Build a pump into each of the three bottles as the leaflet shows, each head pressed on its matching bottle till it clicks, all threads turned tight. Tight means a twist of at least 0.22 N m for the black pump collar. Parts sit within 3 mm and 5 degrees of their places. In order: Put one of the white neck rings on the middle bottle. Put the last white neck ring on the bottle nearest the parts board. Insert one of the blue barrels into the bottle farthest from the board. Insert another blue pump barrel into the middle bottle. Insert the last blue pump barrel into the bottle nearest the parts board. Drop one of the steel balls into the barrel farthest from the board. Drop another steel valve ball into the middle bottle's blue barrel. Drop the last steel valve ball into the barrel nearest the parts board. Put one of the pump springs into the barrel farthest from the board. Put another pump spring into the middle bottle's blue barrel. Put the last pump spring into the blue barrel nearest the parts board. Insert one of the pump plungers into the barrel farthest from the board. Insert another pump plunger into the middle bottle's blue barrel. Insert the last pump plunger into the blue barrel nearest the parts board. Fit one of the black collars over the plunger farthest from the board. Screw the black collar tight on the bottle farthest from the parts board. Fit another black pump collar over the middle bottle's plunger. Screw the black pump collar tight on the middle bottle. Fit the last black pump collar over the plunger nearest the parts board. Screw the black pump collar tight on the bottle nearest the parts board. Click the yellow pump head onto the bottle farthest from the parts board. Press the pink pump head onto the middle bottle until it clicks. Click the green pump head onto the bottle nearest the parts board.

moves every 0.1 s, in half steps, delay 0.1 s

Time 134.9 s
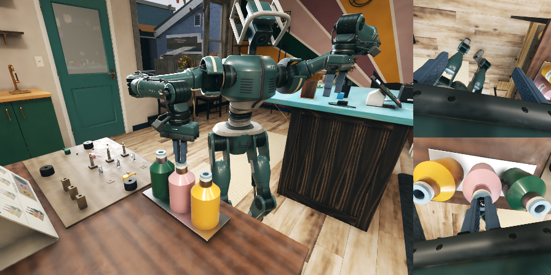C523 R483580392500600500405500532010e436529451 L614532430500600500426500433110e668486481

R500500500500500500522
hold
hold
hold
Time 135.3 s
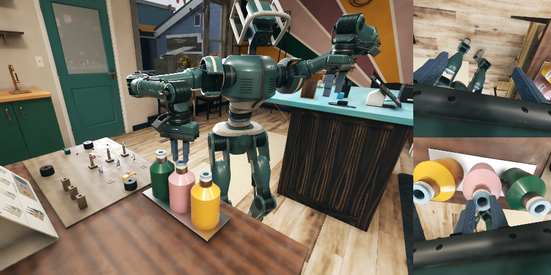C523 R483580392500600500405500532030e436529451 L614532430500600500426500433110e668486481

R500496500500502500500
R497478503500508500500
R490460507500514500500
R465452525500528500500
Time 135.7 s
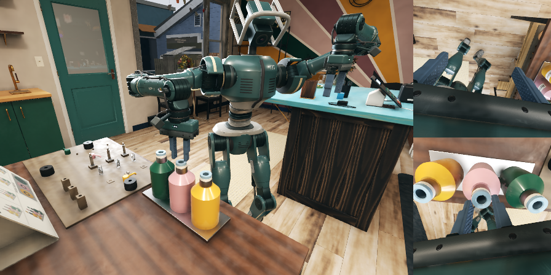C523 R483577392500600500407500536032e436529451 L614532430500600500426500433110e668486481

R441456545500542500500
R420476560500552500500
R409498567500554500500
R407516569502556501500e467478605
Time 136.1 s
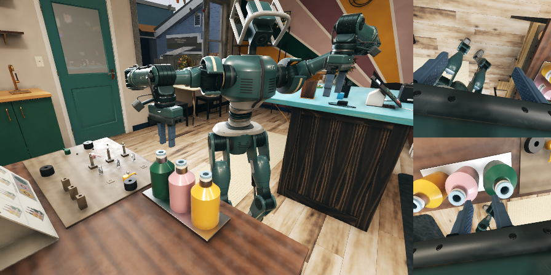C523 R469570402500600499423500564032e430525464 L614532430500600500426500433110e668486481

R407528569502556501500
R409536567500554500500
R410542565500554500500
R413550562500556500500
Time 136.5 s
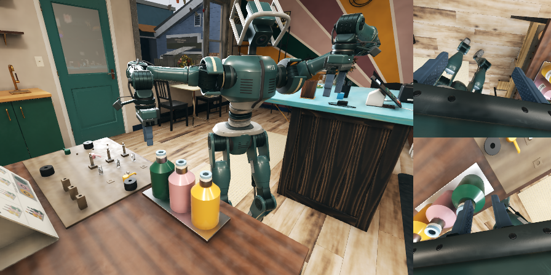C523 R449577417500600500455500589032e425519487 L614532430500600500426500433110e668486481

R415558561500556500500e505486568
R420564558499554502500
R423570555499554502500
R430578553500554500500
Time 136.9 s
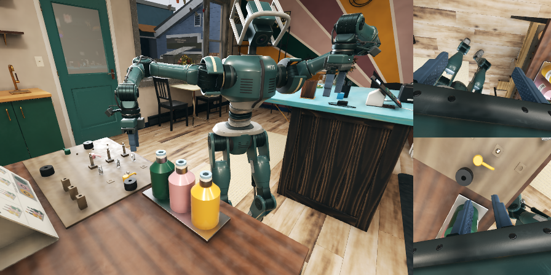C523 R432590430500600500495500600032e426515502 L614532430500600500426500433110e668486481

R436586546500554500500
R448588537499552502500
R461584526499546502500
R476568518500536500500
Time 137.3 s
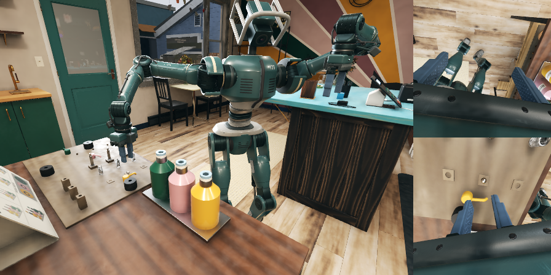C523 R420609439500600500534500594032e427515505 L614532430500600500426500433110e668486481

R489548509500524500500e496516484
R497526503500512500500
R500508500
hold
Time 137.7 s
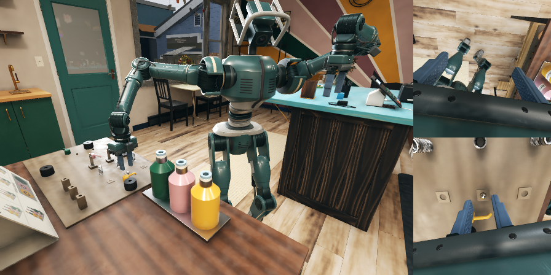C523 R417618441500600500549500587032e426517501 L614532430500600500426500433110e668486481

hold
R502512501500500500489
R502524501
R502528501
R499526502
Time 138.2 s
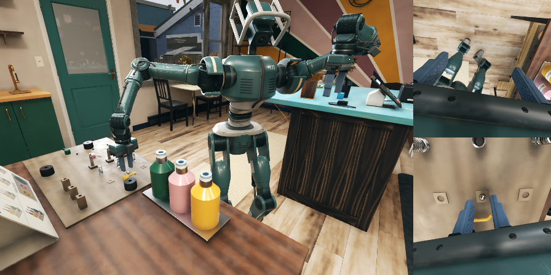C523 R418620441500600500548500587024e426518500 L614532430500600500426500433110e668486481

R499520502
R500514500
hold
R500502500
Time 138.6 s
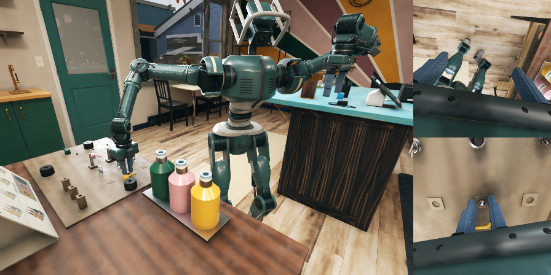C523 R418625441500600500548500588021e425519497 L614532430500600500426500433110e668486481

hold
hold
R500502500499500502479
hold
R499502498500500500500
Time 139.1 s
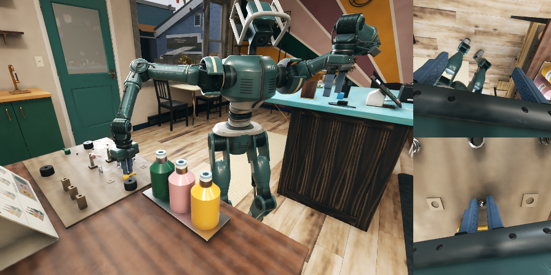C523 R418625441500600500548500588012e425519497 L614532430500600500426500433110e668486481

hold
R501490498500498500500
R502466499500496500500
R515440492500490500500
